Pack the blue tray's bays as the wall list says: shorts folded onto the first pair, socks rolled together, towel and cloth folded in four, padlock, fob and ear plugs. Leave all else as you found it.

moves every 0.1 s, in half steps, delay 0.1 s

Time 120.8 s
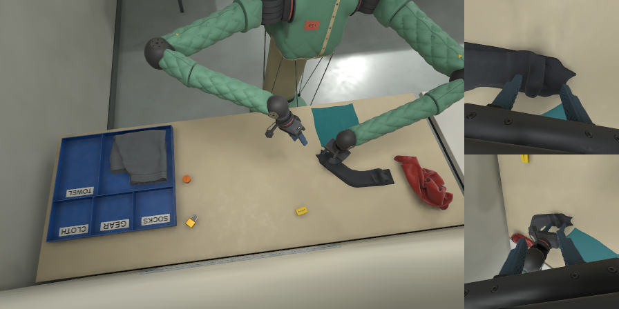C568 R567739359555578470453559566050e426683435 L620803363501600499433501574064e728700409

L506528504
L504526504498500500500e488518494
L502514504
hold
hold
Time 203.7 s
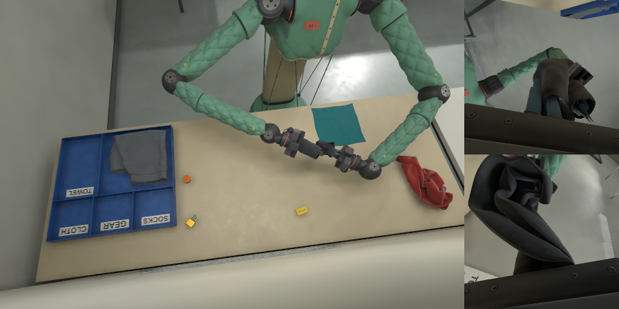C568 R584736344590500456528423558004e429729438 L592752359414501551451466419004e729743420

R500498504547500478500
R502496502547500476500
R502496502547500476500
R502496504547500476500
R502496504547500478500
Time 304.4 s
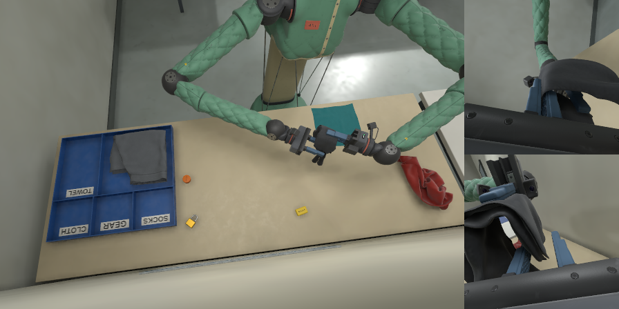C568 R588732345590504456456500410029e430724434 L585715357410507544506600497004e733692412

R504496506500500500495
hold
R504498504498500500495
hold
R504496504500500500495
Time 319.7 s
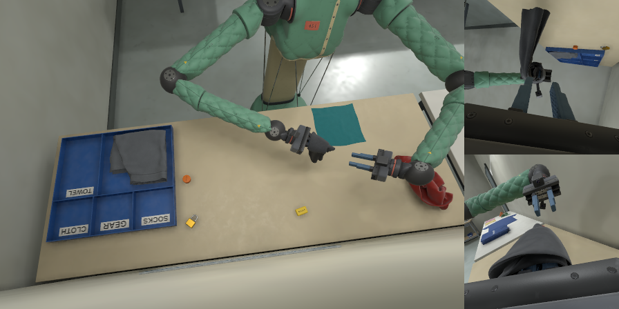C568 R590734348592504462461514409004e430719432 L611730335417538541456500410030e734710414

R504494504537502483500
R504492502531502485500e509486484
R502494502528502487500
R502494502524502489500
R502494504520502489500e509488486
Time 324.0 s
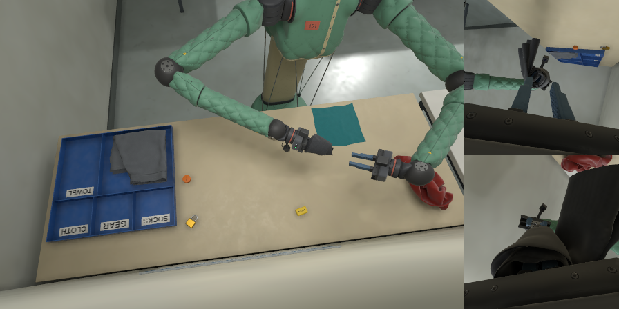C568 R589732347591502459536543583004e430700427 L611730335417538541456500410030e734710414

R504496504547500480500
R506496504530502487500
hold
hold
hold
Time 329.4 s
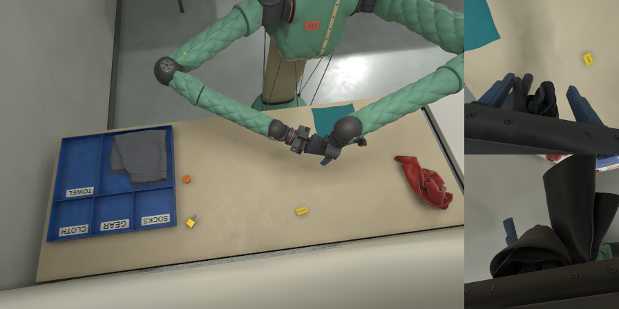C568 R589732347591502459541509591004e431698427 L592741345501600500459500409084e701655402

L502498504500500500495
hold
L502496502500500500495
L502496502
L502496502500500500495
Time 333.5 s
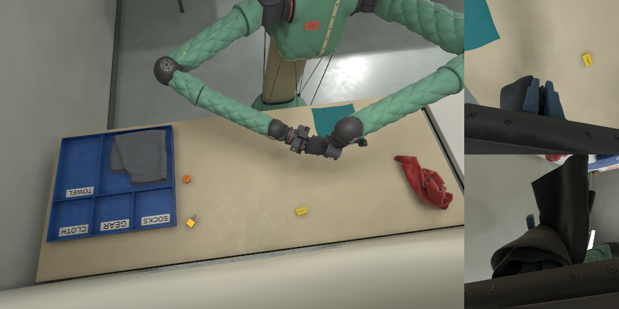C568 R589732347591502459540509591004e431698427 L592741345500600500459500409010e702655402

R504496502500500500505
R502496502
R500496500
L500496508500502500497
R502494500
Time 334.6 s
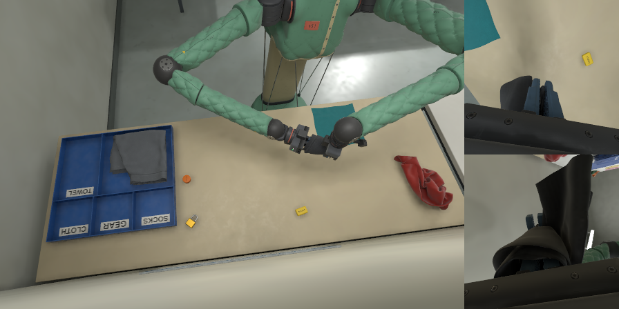C568 R588732348592502460540509591007e430698428 L592741345500600500459500409008e701655402

R488496506e504464494 Le488510492
R486496509e510438490
R484496509e515424485
R490496510e527408477
R494498510502500500500e535400473
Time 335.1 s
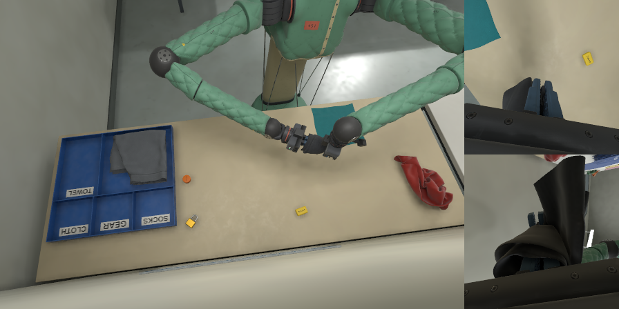C568 R585732349592502460540509591008e431686427 L592741345501600500459500409006e701655402

R488494506e541394474
R480496507500502502500e541406480
R480496509498504502500e534426487
R488496508e526456487
R496496504e518482487
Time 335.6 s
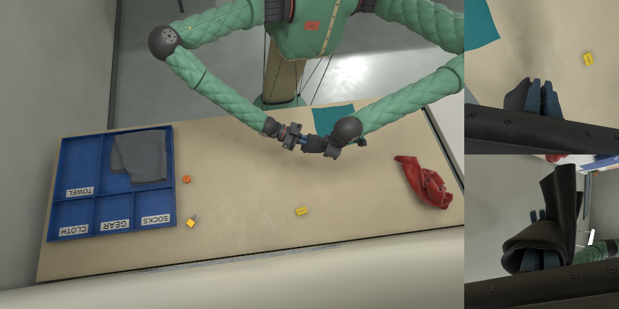C568 R581732351591502459541509591008e438660424 L592741345500600500459500409006e701655402

hold
hold
hold
hold
hold
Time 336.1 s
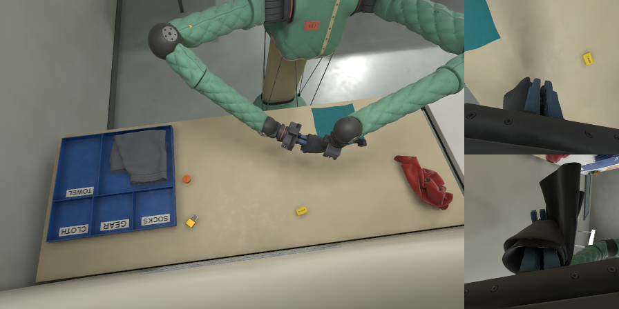C568 R580732351591502459541509591008e439658424 L592741345501600500459500409006e701655402

R500496504
hold
hold
R502496502
hold
R500496504
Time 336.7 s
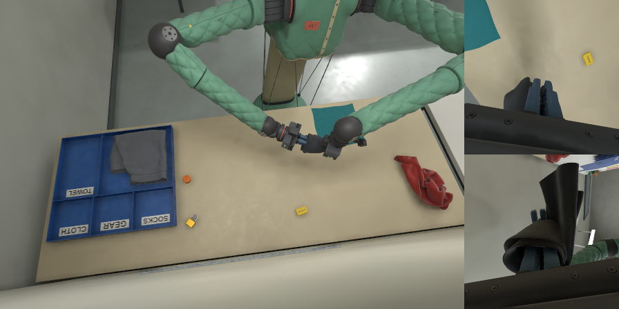C568 R580731351591502459541509591008e439658424 L592741345501600500459500409006e701655402

R494496506496500502500e496516498
R488496508492498504500e482528509
R480496513488498506500e473538519
R475496515484500507500e467544525
R473496515482500507500e467544527
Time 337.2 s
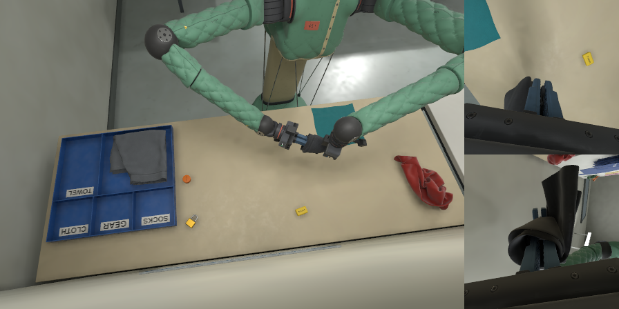C568 R576731352591503459540517590008e434663429 L592741345500600500459500409006e701655402

R475498515480500509500e473542525
R477498515480500509500e475542525
R477498515482500509500e475540527
R477498515484498507500e479534525
R477498515484498507500e483532523
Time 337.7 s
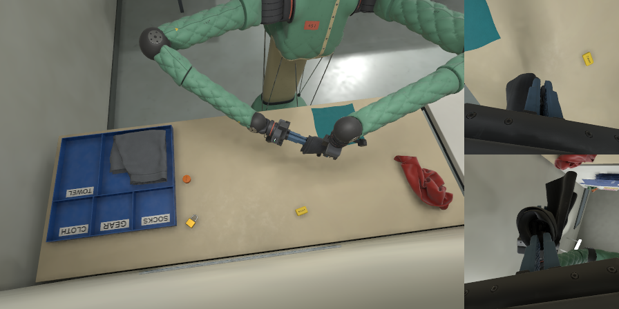C568 R569731356591503459538536586008e423675440 L592741345500600500459500409006e702655402

R478500513484500507500e489524516
R482498513486500507500e492516512
R488498510490500504500e498508504
R492498506494500502500
R498498504496500502500
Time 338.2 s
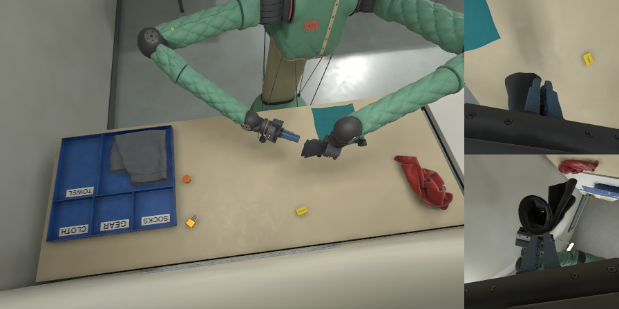C568 R563732358591502459535548581008e418682448 L592741345501600500459500409006e702655402

hold
hold
hold
hold
L502496504
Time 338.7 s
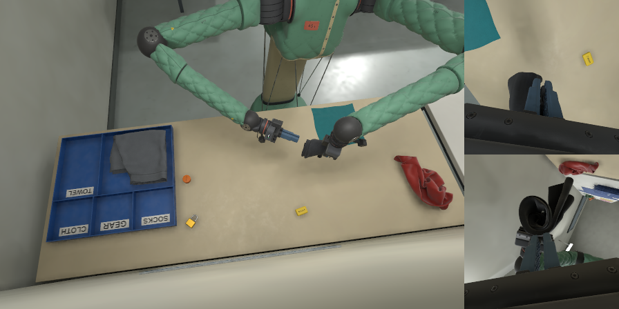C568 R563732358591502459535549580008e417682449 L592741345501600500459500409006e702655402

L502494504
hold
L502496504
hold
hold
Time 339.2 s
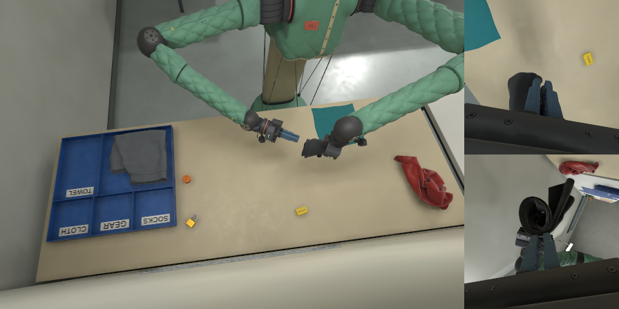C568 R563732358591502459535549580008e417682449 L592741345501600500459500409006e702655402

hold
hold
hold
hold
hold
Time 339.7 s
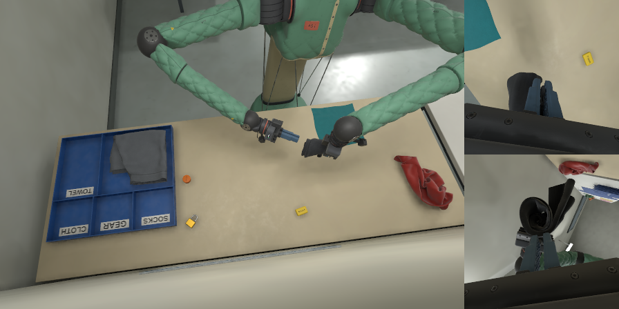C568 R563732358591502459535549580008e417682449 L592741345501600500459500409006e702655402

R500498500498500504500
R498502496494502508500
R498506494492504510500
R496510492491504514500
R492512488487506518500
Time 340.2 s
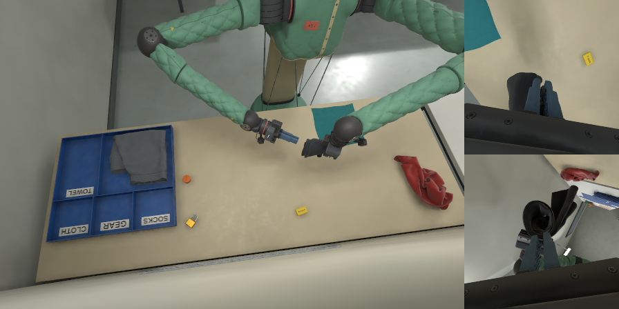C568 R562733357590506457533554577008e417682449 L592741345501600500459500409006e702655402

R487514486485506523500
R486516487483506527500
R481520485481506531500
R479524485481504535500
R478524487481502539500
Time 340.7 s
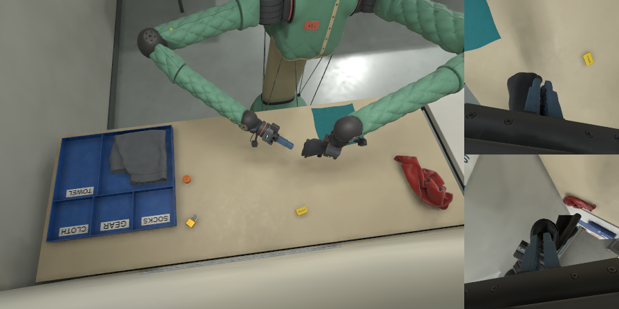C568 R557739352584521451521572566008e415686452 L592741345501600500459500409006e702655402

R472526487482502543500e500502498
R466528487480500545500e502504498
R460528489482496547500e500506500
R454528494484492551500e500508502
R450524498484488553500e500506502
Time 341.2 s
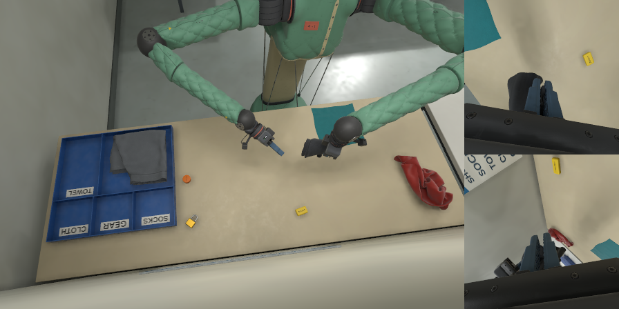C568 R546747348571545446486585551008e413689456 L592741345501600500459500409006e702655402

R448526502486486553500e496510506 Le488512490
R444524508490484550500e496512506
R440522512492480550500e496512508
R435520518496474552500e496512508
R435516522498472550500e496508508
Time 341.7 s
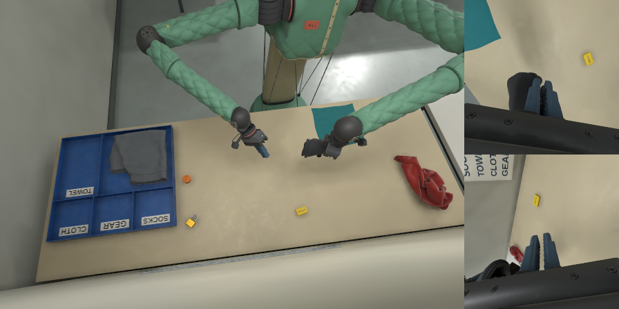C568 R529755349552569450439571535008e411692462 L592741345501600500459500409006e702655402

R433512528500470550500e494506508
R435508530504468546500e498504506
R437506534508466542500e496506504
R437502536509466540500e496506506
R437498540511464538500e498506508 Le488512490
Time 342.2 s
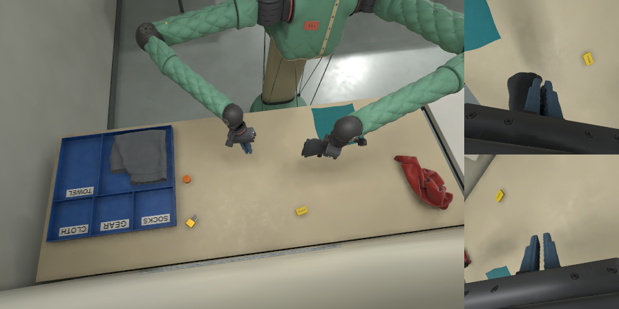C568 R511758357530589465408536512008e409693468 L592741345501600500459500409006e702655402

R441492540511464534500e498504506
R445492542513466530500e498502506 Le486504493
R447488540515468525500e498504504
R453488538515470521500e502502500
R459486536515470517500e502502500
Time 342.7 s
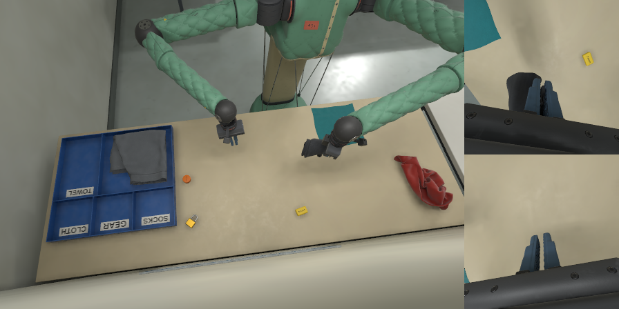C568 R495757367513598483402510482008e407694474 L592741345501600500459500409006e702655402

R463484533515474515500e502500498
R467486529513478514500e502500498
R473486527510480512500e504502496
R479486523508484508500e504502494
R485490519508488506500e504502492
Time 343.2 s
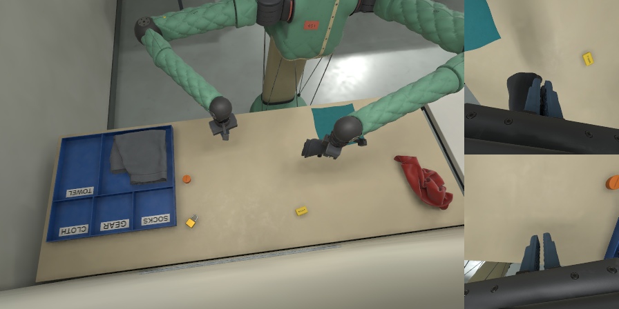C568 R485754375503600496408501461008e406694477 L592741345501600500459500409006e702655402

R491492514506490504500e506500488
R494494508e504502488
hold
R502496502500500502500
hold
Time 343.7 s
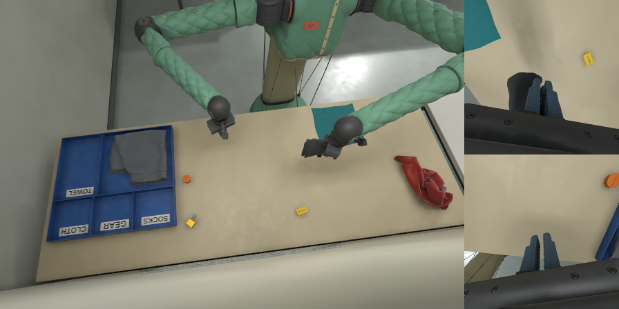C568 R482753377500600500410500456008e406694478 L592741345501600500459500409006e702655402

hold
hold
B500499499
B501496497
B502491494
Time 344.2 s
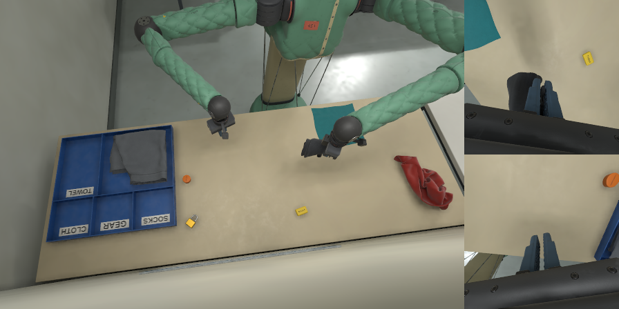C568 R482753378500600500410500456008e406694478 L591741345500600500458500409006e701655402

B503486491
B504480487
B504475483
B505471480
B506466477
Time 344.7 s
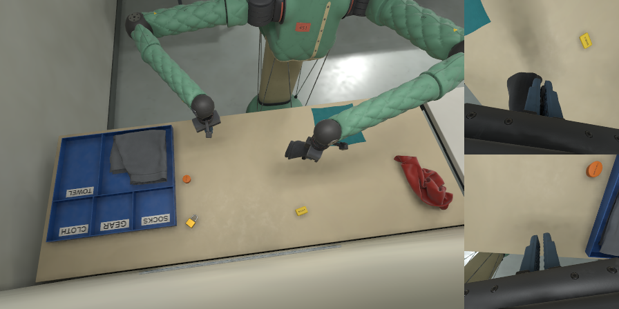C568 R464753380500600500408500460008e395694484 L571741343501600500454500411006e686655395

B506463474
B507459471
B507457471
B508453468
B508453467
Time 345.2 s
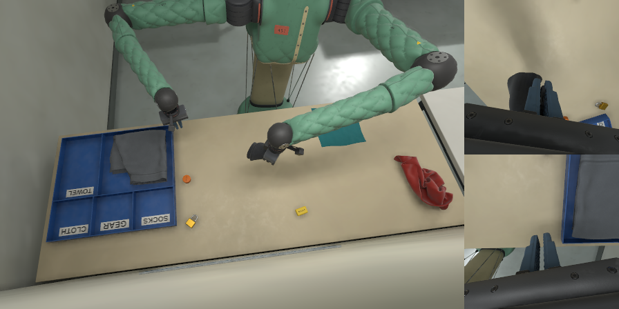C568 R427753389500600500405500470008e370694499 L530741341500600500445500416006e652655381

B508452466
B508452467
B508451467
B508453468
B507455469
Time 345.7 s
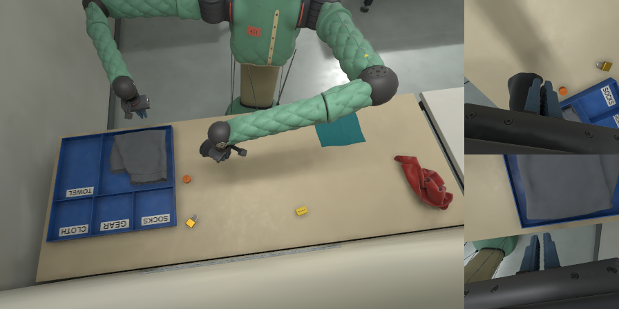C568 R384753405500600500402500482008e341694521 L480741344501600500435500424006e606655369

B507458471
B507461473
B506464475
B505468478
B505473482
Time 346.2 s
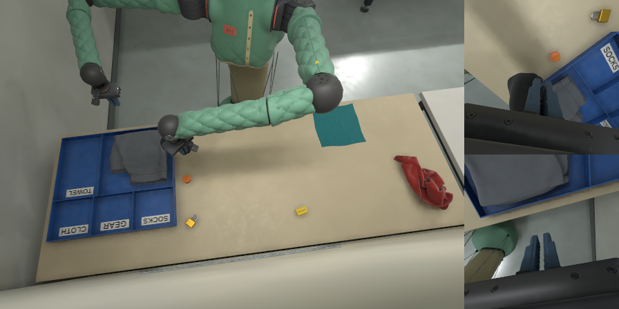C568 R350753422500600500400500493008e319694543 L439741351501600500427500431006e566655363

B504476483
B503482487
B502488492
B501493495
hold
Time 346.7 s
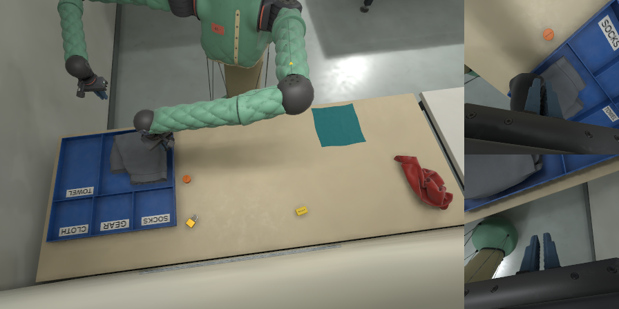C568 R335753432500600500400500498008e309694555 L420741357501600500424500435006e545655361

R504496502
hold
hold
hold
hold
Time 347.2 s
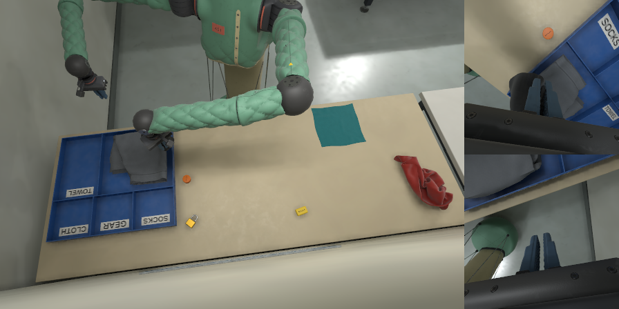C568 R335753432500600500400500498008e308694556 L420741357500600500424500435006e543655361

L504496502
hold
hold
hold
hold
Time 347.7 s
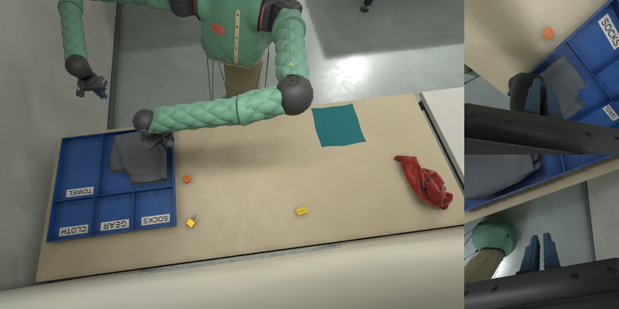C568 R335753432500600500400500498008e308694556 L420741357501600500424500435006e544655361

hold
hold
hold
L502498498
L494504488498504504500
L483510475498508508500
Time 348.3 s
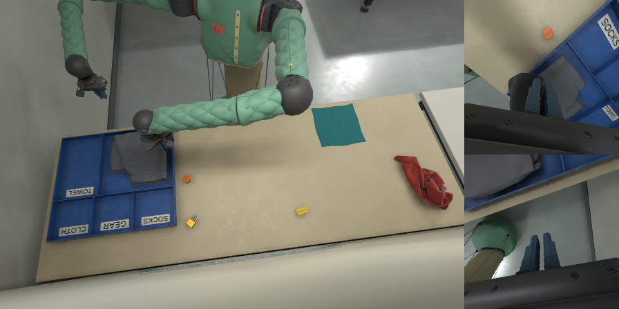C568 R335753432500600500400500498008e308694556 L420741356500600500424500435006e544655361

L472518457496512512500
L466524443497516514500
L464528439497518516500
L464528439495518516500
L464530439495518518500e472552493
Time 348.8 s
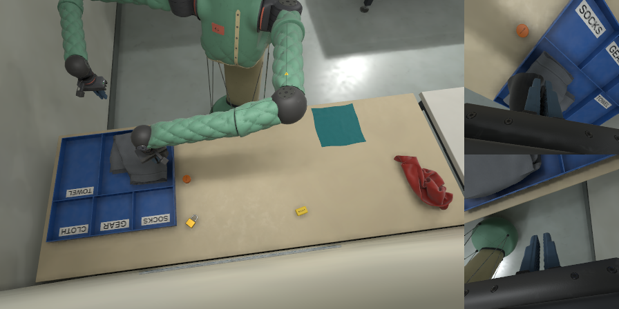C568 R335753432500600500400500498008e308694556 L410748342488599498416489447006e541664359

L466530441495518518500
L468530439495518516500
L468532441495518516500
L468534441495518518500
L470532443495518518500
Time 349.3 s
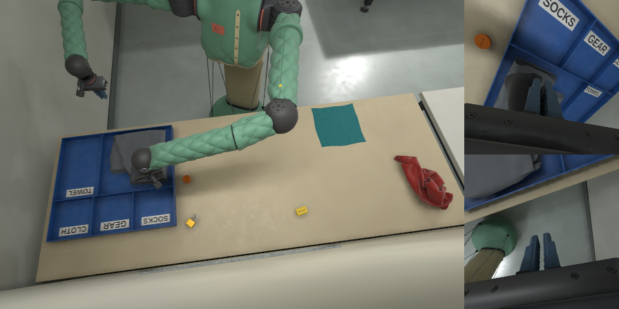C568 R335753432500600500400500498008e308694556 L400758325473596498411474462006e537678357

L472534443495518518500
L470534443497516518500
L472536443497516520500
L472536443497516520500
L474540443499516520500
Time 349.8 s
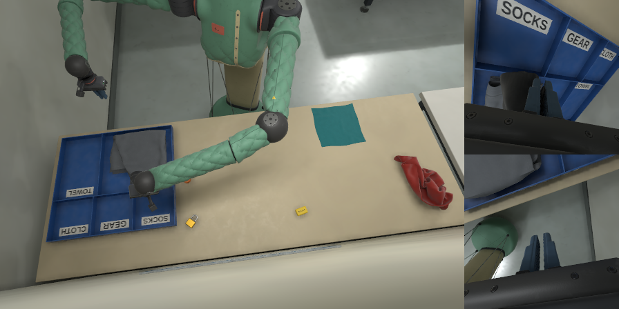C568 R335753432500600500400500498008e308694556 L391768309457590501412459478006e532695357

L476540445499516520500
L480536453499514518500
L484530459499512516500
L489522470498508512500
L493514480498506508500
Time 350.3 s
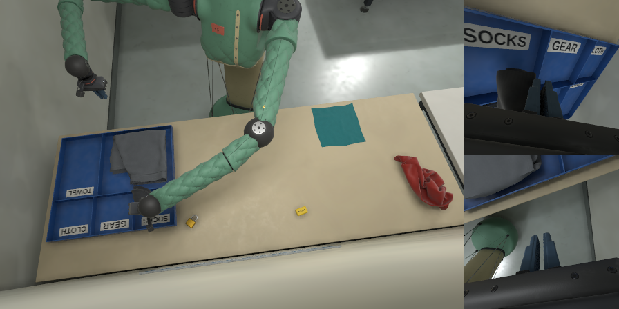C568 R335753432500600500400500498008e308694556 L385779295444583507417445489006e522713361

L498504492
hold
L504494500498500502500
hold
hold
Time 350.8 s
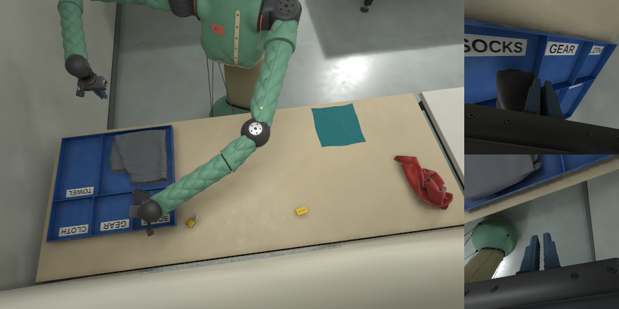C568 R335753432500600500400500498008e308694556 L384781293442581508418443491006e519716362

hold
hold
hold
L502494504
hold
hold
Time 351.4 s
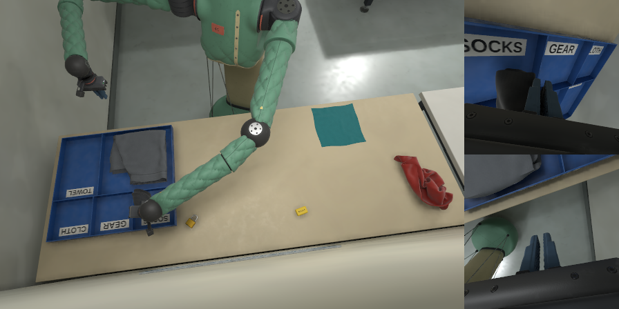C568 R335753432500600500400500498008e308694556 L384781293442581508419443491006e519716362

hold
hold
hold
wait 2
L498502502
L492512500
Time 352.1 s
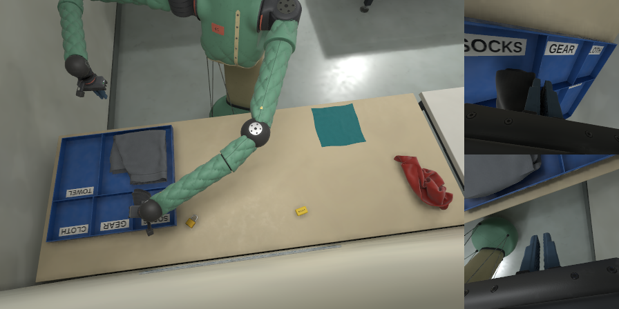C568 R335753432500600500400500498008e308694556 L384781293442581508419443491006e519716362

L488520498
L490522500
L498522502
L508518502
L520512503
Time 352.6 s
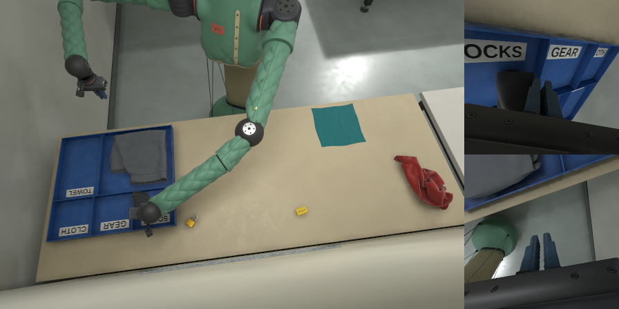C568 R334753432500600500400500498008e308694556 L381787293442581508418443491006e514720365

L530512505
L536510505
L538512507
L536512505500500502500
L532512507500500504500e510514500
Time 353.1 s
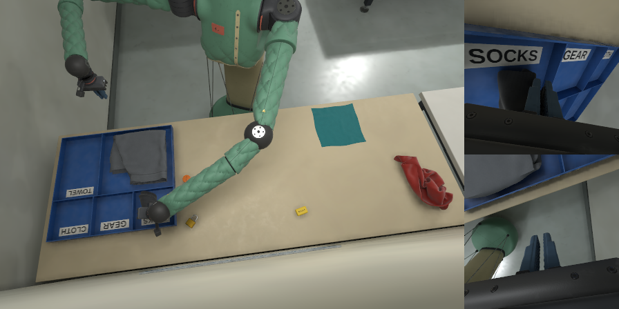C568 R335753432500600500400500498008e308694556 L389792293442581508419442491006e523722362

L532514505500500506500e510514500
L530512505500500506500e510526504
L530514505498500506500
L528514505498500508500
L526516503500500508500
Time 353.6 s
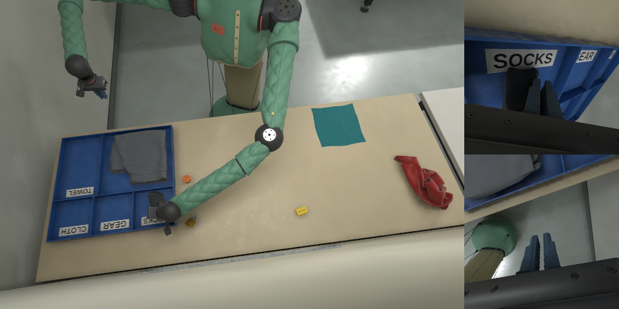C568 R335753432500600500400500498008e308694556 L397797294438578507422438492006e533726361

L522518505500502506500
L518518503
L516518503
L512512504
L508508502
